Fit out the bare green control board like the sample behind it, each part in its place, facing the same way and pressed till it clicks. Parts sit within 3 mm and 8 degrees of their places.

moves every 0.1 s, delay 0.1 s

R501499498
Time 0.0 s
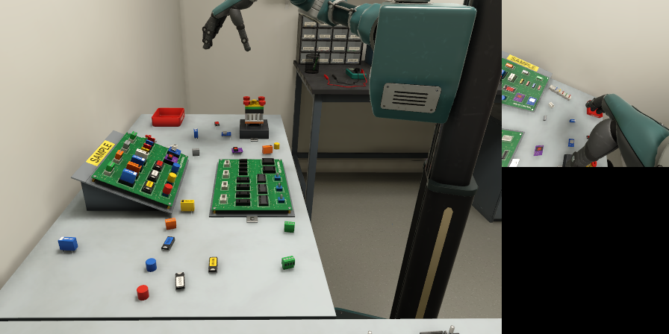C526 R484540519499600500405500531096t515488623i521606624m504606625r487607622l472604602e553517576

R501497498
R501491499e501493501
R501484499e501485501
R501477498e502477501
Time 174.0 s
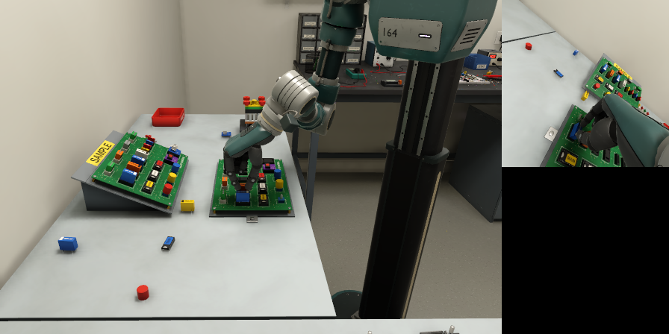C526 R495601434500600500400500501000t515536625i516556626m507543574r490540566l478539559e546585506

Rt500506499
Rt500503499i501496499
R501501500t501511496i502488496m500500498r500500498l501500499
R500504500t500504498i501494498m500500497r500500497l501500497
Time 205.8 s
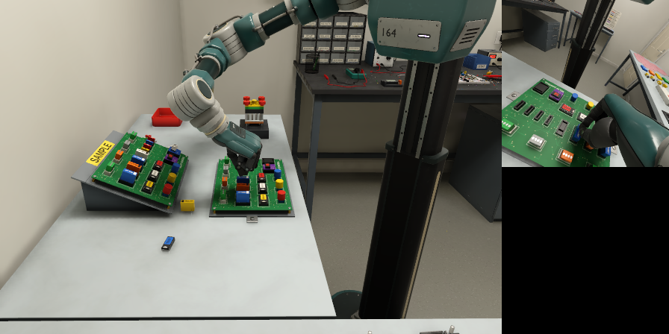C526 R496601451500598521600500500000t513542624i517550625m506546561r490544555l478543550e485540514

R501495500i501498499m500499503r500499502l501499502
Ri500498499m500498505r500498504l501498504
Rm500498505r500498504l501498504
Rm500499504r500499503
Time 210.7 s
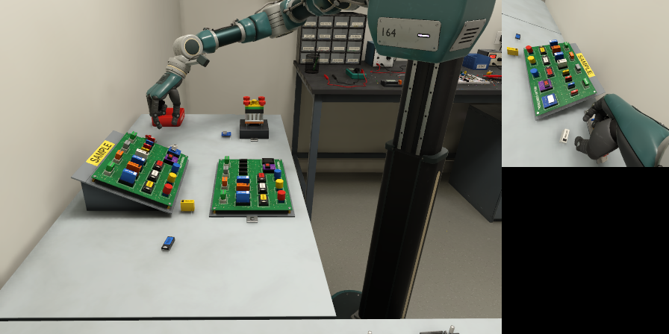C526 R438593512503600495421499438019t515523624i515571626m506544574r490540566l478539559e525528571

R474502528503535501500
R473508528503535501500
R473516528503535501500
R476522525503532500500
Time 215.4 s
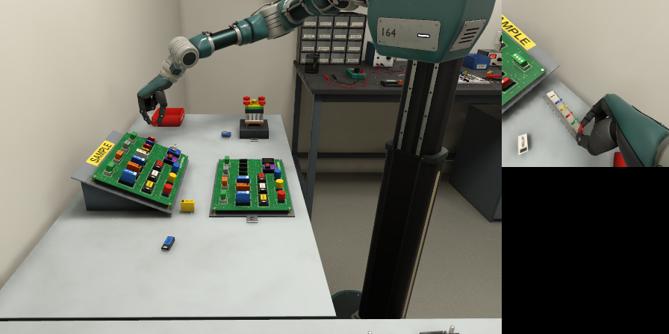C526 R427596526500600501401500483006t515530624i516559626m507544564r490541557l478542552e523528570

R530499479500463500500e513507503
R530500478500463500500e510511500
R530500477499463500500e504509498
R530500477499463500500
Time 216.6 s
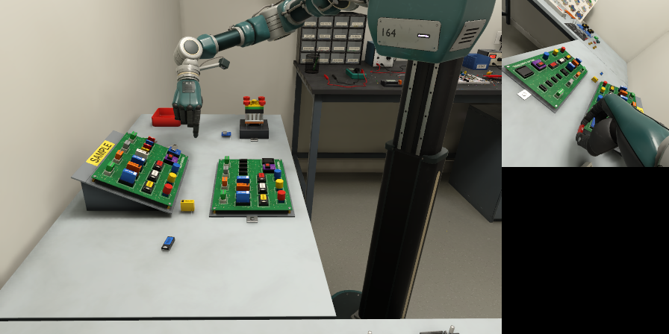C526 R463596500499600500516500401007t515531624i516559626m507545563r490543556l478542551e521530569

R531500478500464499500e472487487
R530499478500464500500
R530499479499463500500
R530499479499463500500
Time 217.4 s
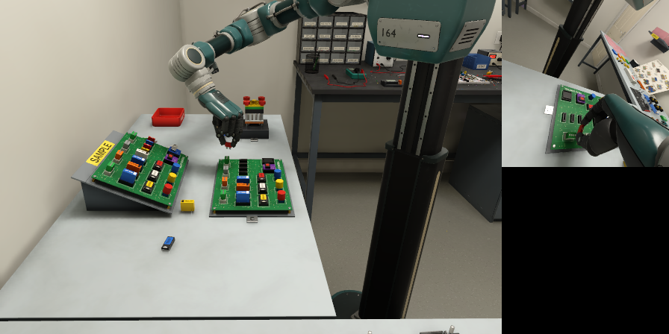C526 R487597482499600500593500464007t515531624i516559626m507545563r490543556l478542551e504534555

R520518486500476500500
R513517491500485500500
R507512496500493500500
R504506499
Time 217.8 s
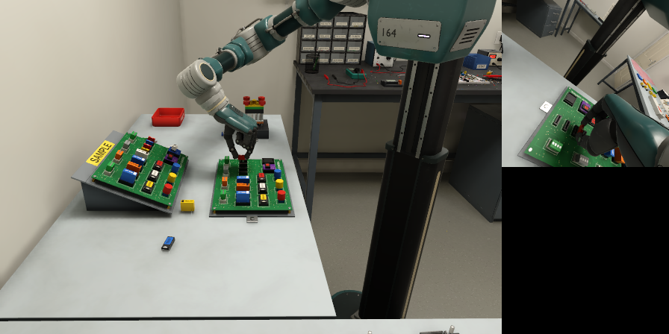C526 R494603476500600500600500499007t515531624i516559626m507545563r490543556l478542551e502544545

hold
hold
hold
R501500499500501500500
R502501499
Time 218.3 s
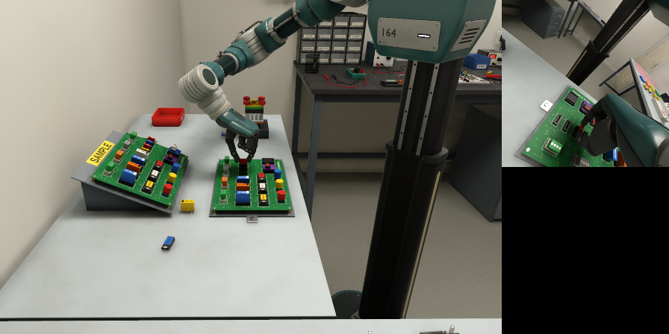C526 R495605476500600499600500501007t515531624i516559626m507545563r490543556l478542551e503545544

R502503499500501500500
R502504500
R501504500
R501503500
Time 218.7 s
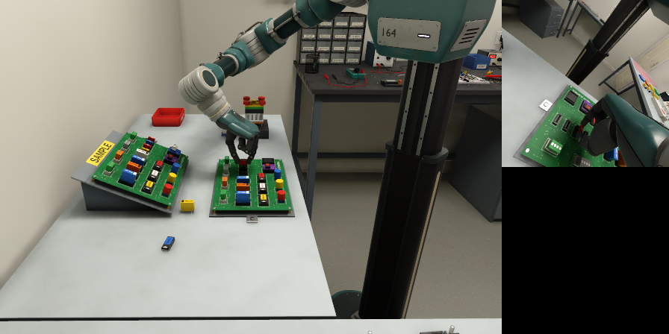C526 R495606476500600499600500500007t515531624i516559626m507545563r490543556l478542551e503546544

hold
hold
hold
Rt501506499i501494499
Rt500499500i500499500
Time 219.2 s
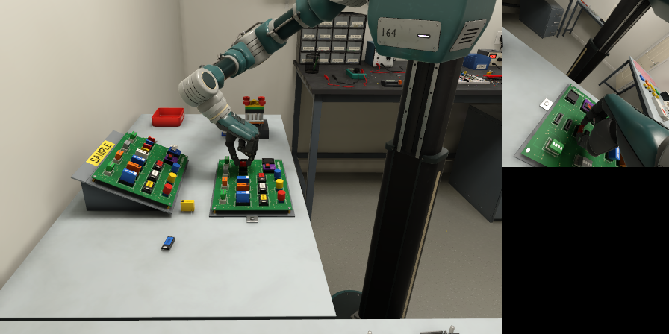C526 R495607476500600499600500500007t515531624i516559626m507545563r490543556l478542551e503546544

R501500500i500501500
Rt500499500
Rt500498500i500502500
Rt500497500i499503500
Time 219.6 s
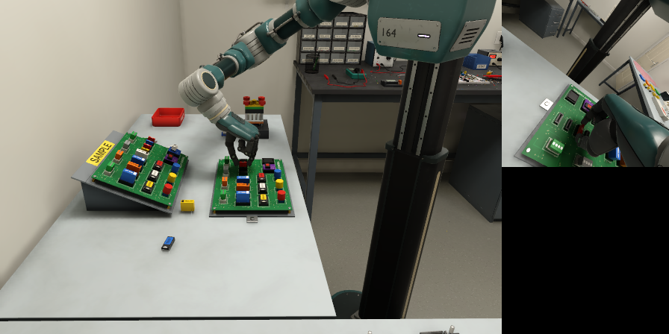C526 R495607476500600499600500500009t515529624i516561626m507545563r490543556l478542551e503546544

Rt500496500i499504500
Rt500499500i499505499m500498503r500500503l501498502
Rt500501500i500503499m500499503r500499504l500499502
Rm500499507r500497504l500498506
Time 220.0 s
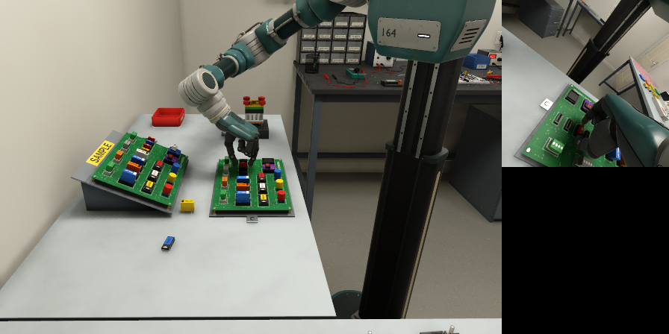C526 R495607476500600499600500500014t515525624i515565626m507544564r490542557l478541552e503546544

R501498500r500498505l500499504
R501495500r500499505
R501492500m500500502r500501503l501500502
R502491500m500500502r500500502
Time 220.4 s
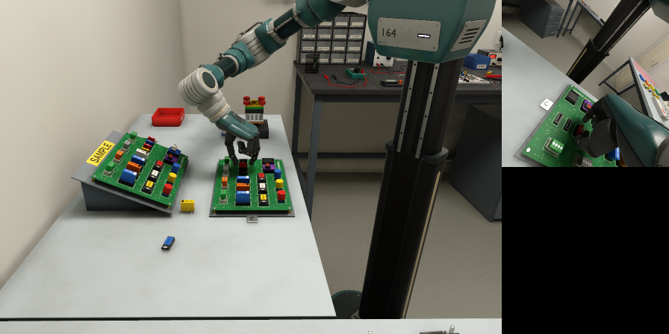C526 R495606476500600499600500500013t515527624i515567625m507543570r490540563l478540557e503546544

R502492500m499500502r500500502l500500502
Rm499500502
Rm500500502l500500501
hold
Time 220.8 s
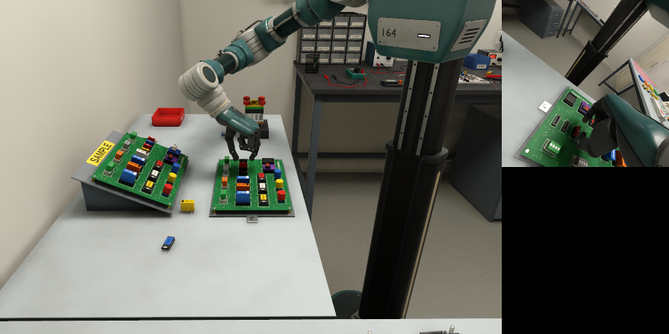C526 R495603476500600499600500500013t515527624i515567625m506543573r490540566l478539559e502545545

hold
Rt500504500i500496500
hold
Rt500504500i500496500
Rt500504500i501495500
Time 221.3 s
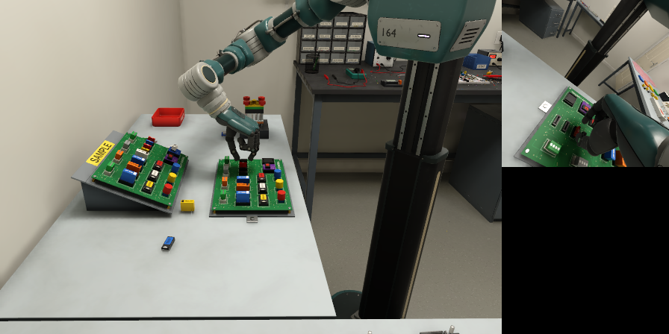C526 R495603476500600499600500500008t515530624i515564625m507543574r490540566l478539559e502545545

hold
Rt499504500i500495500
Rt500504500i500495500
Rt500504500i500495500
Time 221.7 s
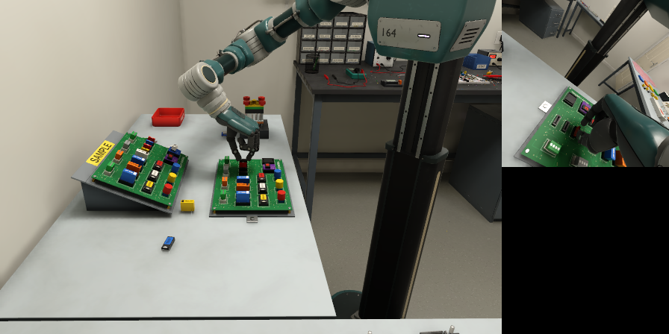C526 R495603476500600499600500500001t515534624i516559626m507543574r490540566l478539559e502545545

Rt500504500i501495500
Rt500504500i501495500
Rt500504500i501496500
Rt500504500
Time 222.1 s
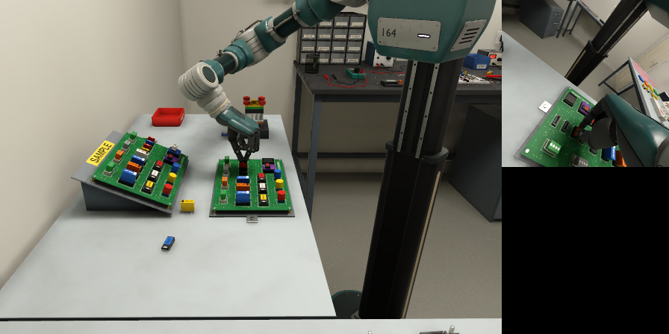C526 R495603476500600499600500500000t515539624i517553626m507543574r490540566l478539559e502545545

R501501499t500504499i500494498
R501504500t501513495i502485494m500500498r500500498l501500499
R501506500t500506498i501493498m500500497r500500497l501500497
R502508500t501505499i501495499m500500497r500500497
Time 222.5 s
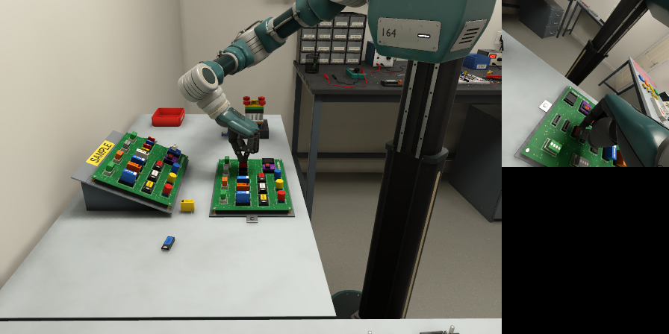C526 R495604476500600499600500500000t515541624i517551625m507543573r490540565l479539559e502545544

R502510499t501508497i502491497m500500497r500500497l500500498
R502513500t502519492i503480491m500500497r500500497l500501498
R502515500t503528486i505472485m500500497r500500497l500500498
R502517500m500500497r500500497l500501498
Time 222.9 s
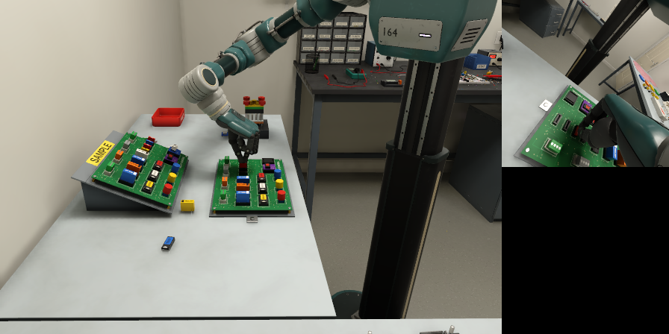C526 R495605476499600499600501500000t516541624i518550625m507543569r490540561l479540555e503546544

R502518500m500500497r500501497l500501498
Rm500500497l500501498
R501516499r500501498l500501498
R501511499m500501498r500501498l500501498
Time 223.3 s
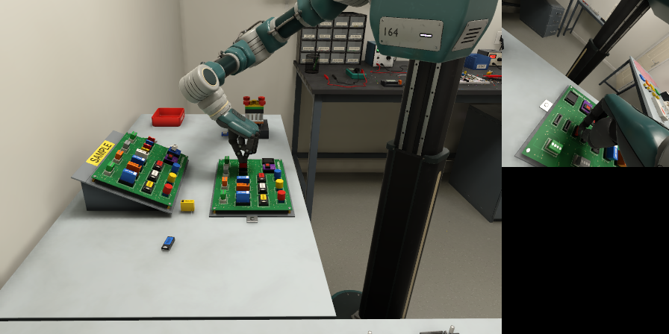C526 R495605476499600499600501500000t515541624i517550625m507543565r490541558l478541553e503546544

R502507499
R502504499m500501499r499501499
R502502499t504527487m500501499r499502499
hold
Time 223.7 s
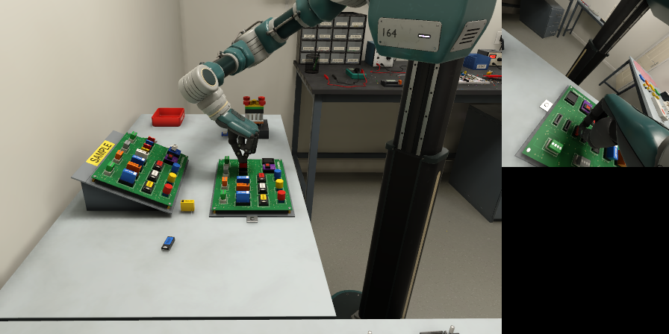C526 R495605476499600500600501500000t514542624i517550625m507544563r490542556l478542551e503545544

hold
Re505506499
Re512517497
Re518525494
Re521529492
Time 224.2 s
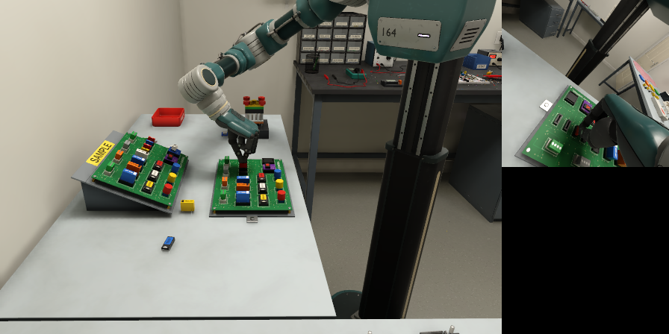C526 R495605476500600499600500500000t514542624i517550625m507545563r490543556l478542551e504548544

Re522530489
Re523530487
Re521526486
hold
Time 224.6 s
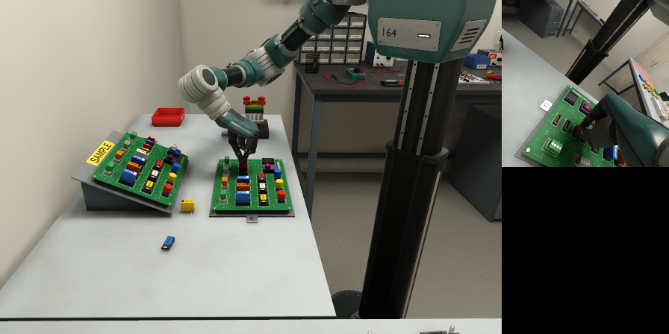C526 R495605476500600499600500500000t514542624i517549625m507545563r490543556l478542551e513560540

hold
hold
R501497501t504525488i505475486
R501492503500502500500t503512495i502489495m500499503r500498502l500499501e496493508
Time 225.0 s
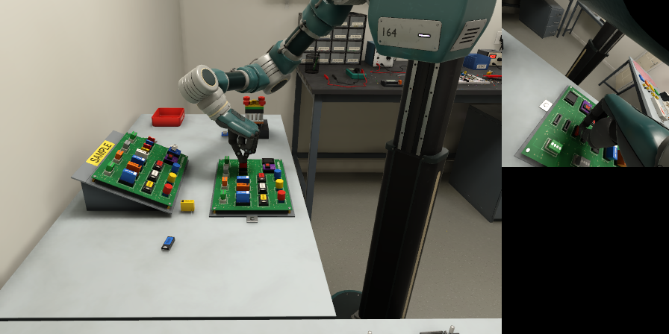C526 R495605476500600499600500500000t514542624i517549625m507545563r490543556l478542551e516563537

R499486512500508500500t502490500i499512500m500499506r500499504l501499504e494480522
R497485523500514500500t502477501i498524500m500498508r500498509l501498508e495465538
R493489538500522500500i497523500m500499508l501498506e502452552
R491495547500529500500e517455553
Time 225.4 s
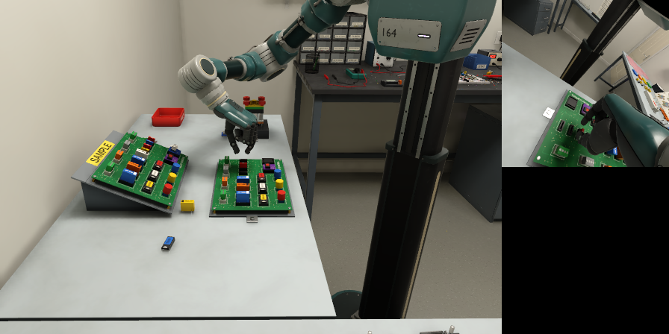C526 R494600482500600499599500486012t515527624i516566625m507543570r490541563l479540557e514556546

R490499552500532500500t500495500r500500502l500500501e533470546
R490500554500533500500l500500501e545487535
R489500555501534500500
R489499556501534500500
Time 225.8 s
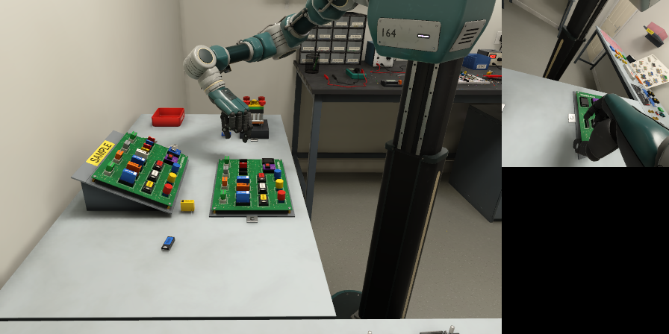C526 R489599504500600499583500444025t515519624i515575625m507543574r490541566l478539559e526543564

R489500556501534500500
R489501556501534500500
R489504555501533500500e536511500
R490508553501532500500e530513496
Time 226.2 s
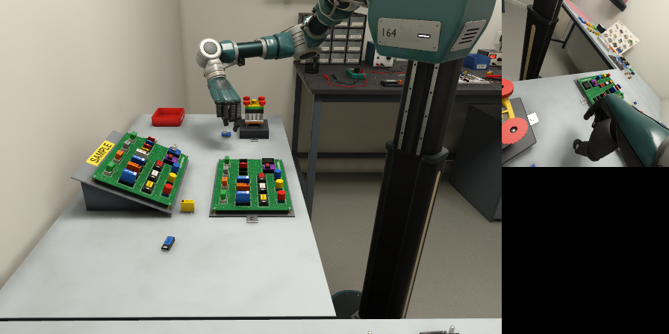C526 R484599527500600499547500412025t515518624i515575625m507543574r490541566l478539559e545544570

R491515548501530500500e522511495
R492520540501525500500
R495520526501517500500
R498516512501509500500
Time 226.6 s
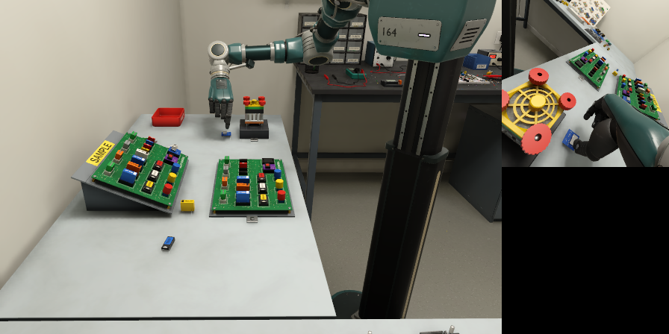C526 R480605546500600500509500400025t515518624i515575625m507543574r490541566l478539559e555548569

R499509503
R500504500
R501501499500500500500
hold
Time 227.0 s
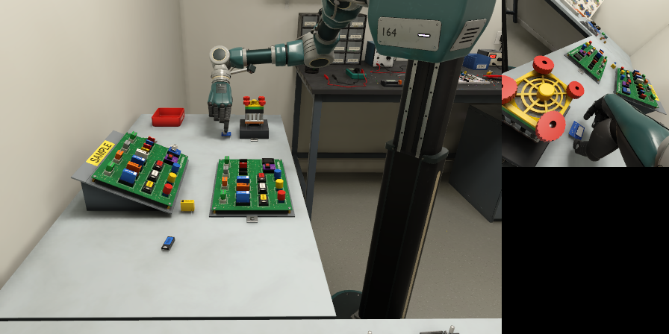C526 R480608548500600500504500400025t515518624i515575625m507543574r490541566l478539559e556550568

hold
R500504498
R500509497500499500500
R500512498
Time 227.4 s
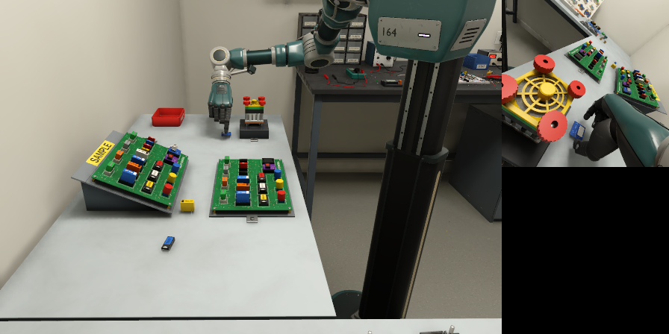C526 R480610548500600500504500400025t515518624i515575625m507543574r490541566l478539559e556550567

R500512498
R500510499
R501506499
R500502499
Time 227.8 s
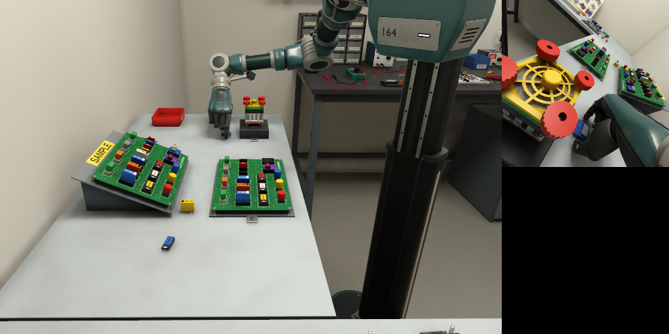C526 R480614548500600500505500400025t515519624i515575625m507543574r490541566l478539559e555552566

hold
hold
Rt499506500i500496500
hold
Ri500496500
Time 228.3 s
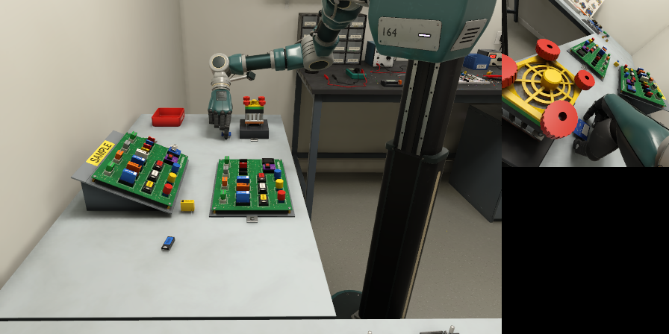C526 R480614548500600500505500400023t515519625i515573625m507543574r490541566l478539559e555552566

Rt500506500i500496501
Ri500496501
Rt500506500i500494500
Rt500505500i501492500
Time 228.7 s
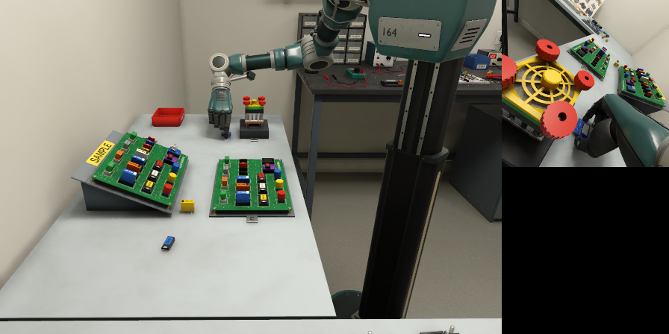C526 R480614548500600500505500400016t515525625i515569626m507543574r490541566l478539559e554552566

Rt500502499i500496499
Rt500506498i501492498m500500499r500500499l501500499
Rt500507498m500500497r500500497l501500497
R501499500i501492498
R501494500m500500497r500500497l500500497
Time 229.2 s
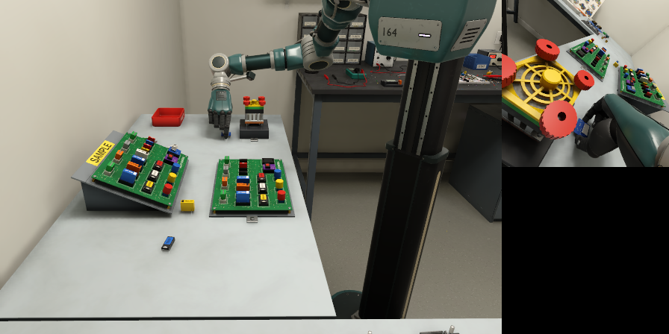C526 R480614547500600499505499400014t515526624i515567626m507543573r490541565l479539558e554552566

R502485497m500500497r500500497
R503476493
R509472484t501507499m500500497r500501498l500501498
R515471472
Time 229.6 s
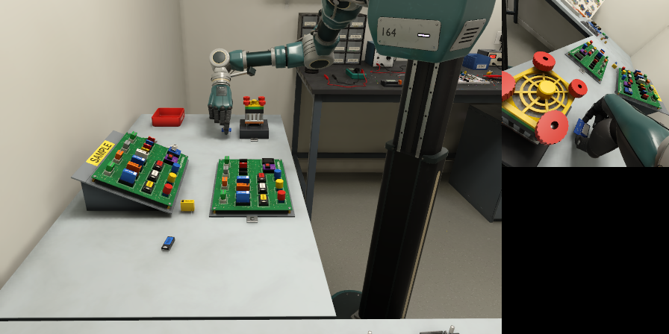C526 R480609547500600500505500400014t515526624i515567626m507543569r490540561l479539555e556551567

R521477461500501500500
R525485454
R527493450500501500500
R527497449500501500500
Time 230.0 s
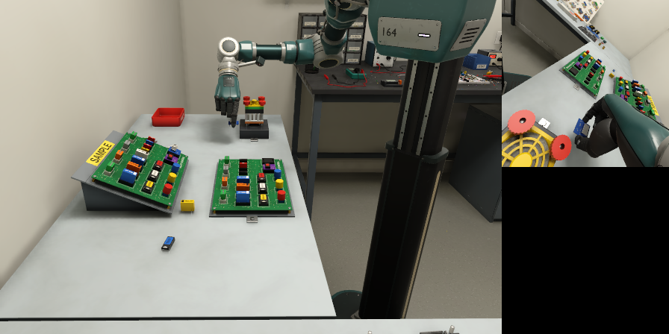C526 R488600533499600500504500400014t515526625i515566626m507543567r490541560l478540554e564551567

R527500449
R527500449
R527501449499501500500
R527502449
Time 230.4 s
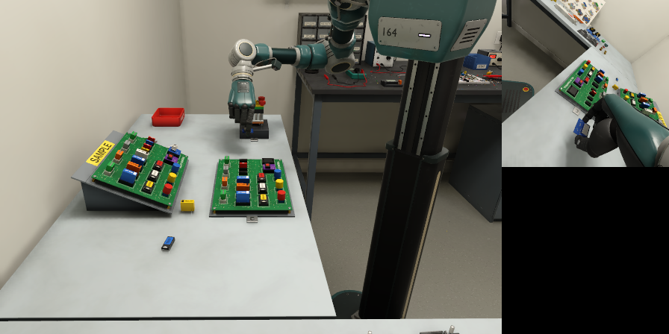C526 R499599512499600500503500400014t515526625i515566626m507543567r490541560l478540554e571554563

R526507452500501500500
R523514457500501500500
R517518468
R510516480
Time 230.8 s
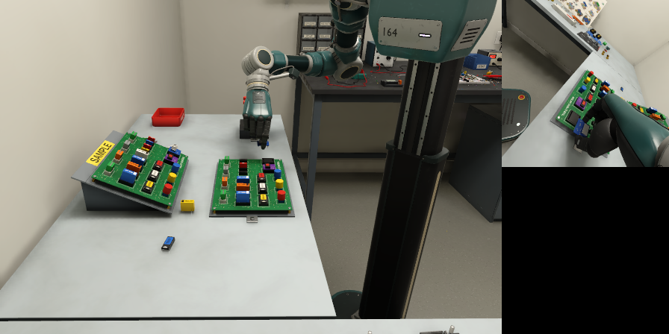C526 R509602493499600501502501400014t515526625i515566626m507543567r490541560l478540554e575558559

R505511491
R502506496
hold
hold
